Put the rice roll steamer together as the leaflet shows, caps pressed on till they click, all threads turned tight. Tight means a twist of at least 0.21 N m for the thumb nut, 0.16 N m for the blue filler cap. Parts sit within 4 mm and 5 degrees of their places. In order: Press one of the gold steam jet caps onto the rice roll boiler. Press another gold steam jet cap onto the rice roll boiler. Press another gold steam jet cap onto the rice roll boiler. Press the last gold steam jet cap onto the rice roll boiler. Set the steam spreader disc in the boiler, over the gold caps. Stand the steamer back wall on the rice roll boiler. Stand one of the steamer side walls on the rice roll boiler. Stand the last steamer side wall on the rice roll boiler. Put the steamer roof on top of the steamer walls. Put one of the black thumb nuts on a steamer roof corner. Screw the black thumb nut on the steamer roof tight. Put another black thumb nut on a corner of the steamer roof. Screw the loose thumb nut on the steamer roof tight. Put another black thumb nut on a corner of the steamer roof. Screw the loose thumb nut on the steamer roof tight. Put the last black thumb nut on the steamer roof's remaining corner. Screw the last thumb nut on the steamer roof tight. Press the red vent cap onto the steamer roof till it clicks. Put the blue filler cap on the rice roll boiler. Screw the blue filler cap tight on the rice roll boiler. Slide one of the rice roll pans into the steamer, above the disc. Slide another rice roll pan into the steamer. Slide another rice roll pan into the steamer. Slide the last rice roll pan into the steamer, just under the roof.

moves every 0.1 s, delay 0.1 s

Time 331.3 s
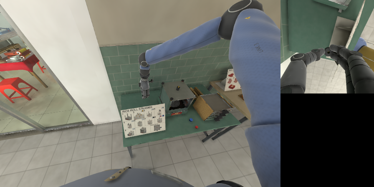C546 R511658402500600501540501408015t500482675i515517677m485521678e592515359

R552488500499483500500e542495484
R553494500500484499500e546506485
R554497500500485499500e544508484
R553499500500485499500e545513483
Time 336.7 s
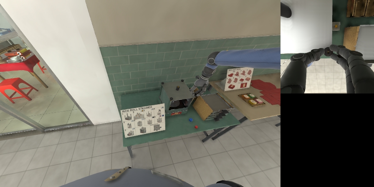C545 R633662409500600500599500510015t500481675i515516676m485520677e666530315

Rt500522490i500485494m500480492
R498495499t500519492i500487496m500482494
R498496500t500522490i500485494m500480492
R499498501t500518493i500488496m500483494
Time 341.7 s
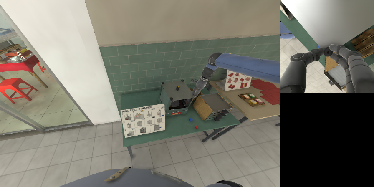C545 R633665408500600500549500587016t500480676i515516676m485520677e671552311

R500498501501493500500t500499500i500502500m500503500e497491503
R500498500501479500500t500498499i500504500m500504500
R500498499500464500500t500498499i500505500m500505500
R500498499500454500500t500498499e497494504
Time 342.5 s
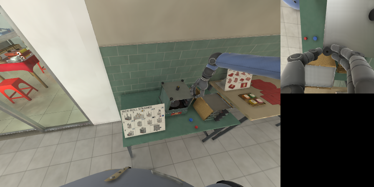C546 R633665408499600500467500594027t500473676i515521676m485525677e670544311

R500498499500449499500e495492506
R499499499500449500500
R498498499501449500500
R499498498501451500500t500499500i500502500m500501500
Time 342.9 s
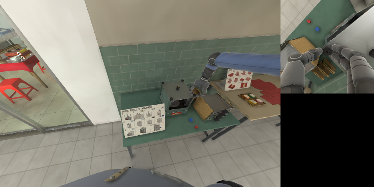C546 R633665408500600500411500546029t500473676i515523677m485525677e669540312

R499498499500453500500i500502501
R499499499500454500500t500499501
R498498499501452500500i500501501
R498498499501451500500i500501500e496490503
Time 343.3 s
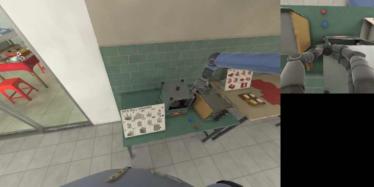C546 R633665408499600500402499478031t500472676i515525678m485526677e668538313

R498498498501449499500m500501501
R499498499500449499500
R499498498500449500500e493491507
R499498499500449500500
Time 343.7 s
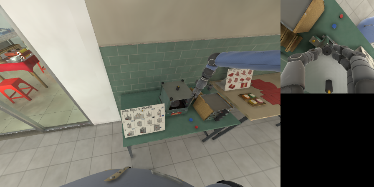C546 R633665408500600500443500418032t500472677i515526678m485527678e667533314

R499498499501449500500e493488506
R499498499501449500500
R499497499501449500500
R499499498500449500500e491489507
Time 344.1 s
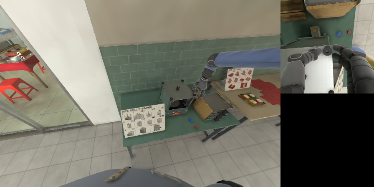C546 R633665408500600500514500401032t500472677i515526678m485527678e664527315

R499498499500449500500
R498498499501449500500
R499498499501449500500e490487507
R499499498500448500500
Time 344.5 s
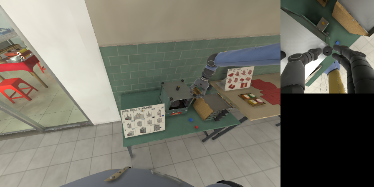C546 R633665408500600500578500437032t500472677i515526678m485527678e661521317

R498497499500451500500e493495506
R499498498501458500500e505512499
R499498499501471500500e508517497
hold
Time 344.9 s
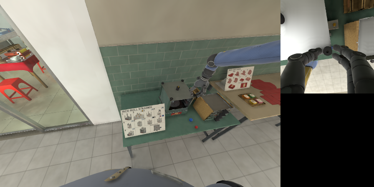C546 R634665408500600500600500502032t500472677i515526678m485527678e660518318

R499498499500497500500
hold
hold
Rt500502500m500498500
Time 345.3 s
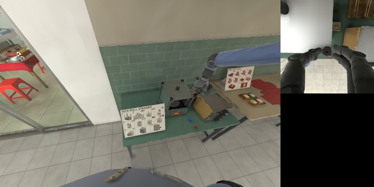C546 R633664408500600500599500514032t500472677i515526678m485527678e661520317

Rt500506500i500496501m500494500
R499499499
Rt500506500i500495500m500494500
Rt500500499i500494500m500494500
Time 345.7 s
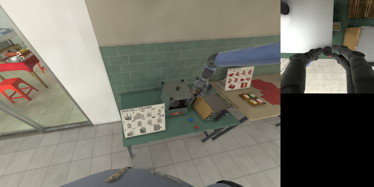C546 R633664408500600500599500514025t500476677i515524679m485523678e661520317

Ri500494499m500494499
Ri500494499m500499499
Rt500508498i500497498m500496498
Rt500517495i500492497m500491497
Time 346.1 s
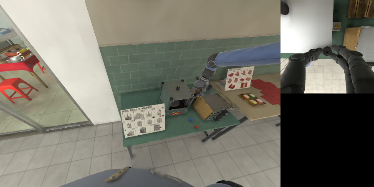C546 R634665408500600500599500514022t500475677i515519678m485518678e661520317

Rt500522492i500488495m500487495
Rt500518494i500489496m500489496
R499498499500512500500t500519493i500487495m500487495e504513500
R500498499500530500500t500520492i500485495m500485495
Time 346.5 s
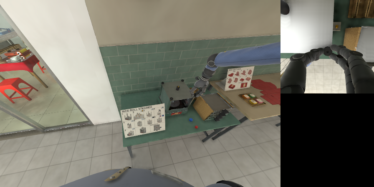C546 R633665408500600500599500514018t500478676i515519678m485518678e661520317

R500498499500543500500t500521491i500484494m500484494
R500498499500549500500
R499498499499551500500i500485494
R499497499499552500500
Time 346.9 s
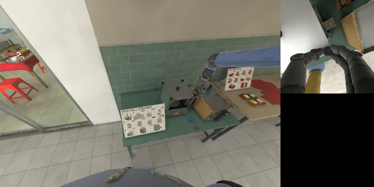C546 R633665408500600501592501460017t500479676i515518678m485518678e664526315

R499498498500552500500e504514499
R499497498500552500500
R499497498499552500500
R499497498499552500500
